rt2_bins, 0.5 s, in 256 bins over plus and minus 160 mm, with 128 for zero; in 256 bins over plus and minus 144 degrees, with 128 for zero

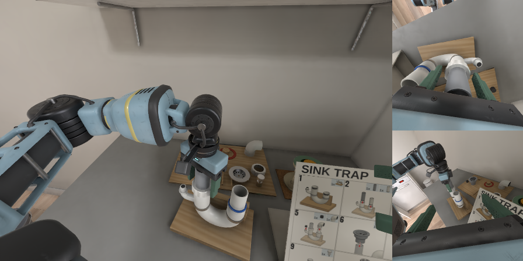R 442 -138 341, 23 89 -40, 96 -27 -4, 110. L 455 160 184, 0 1 -100, 28 96 1, 72. Base. Camera 187 40 547, 75 38 -55, 45 -89 0

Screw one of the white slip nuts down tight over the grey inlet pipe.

0 128 128 128 128 128 128 0 128 128 128 128 128 181 89 128 128 128
